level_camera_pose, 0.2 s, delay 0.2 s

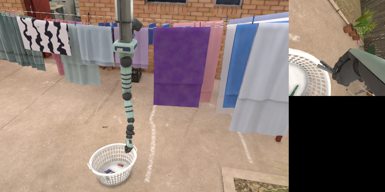R -168 1615 1586, -53 84 -12, 53 21 -82, 2, tips 15 38 123, 21 55 124, 5 55 124, -12 43 56, -28 41 50. Base. Camera 2068, 0 52 85, 100 -1 0
R458904646447584488553521418002t500500500i500500500m500500500r500500500l500500500 B500500500

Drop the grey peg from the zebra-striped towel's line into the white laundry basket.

R458904646447584488553521418000t504521491i499485493m500494497 B479592500
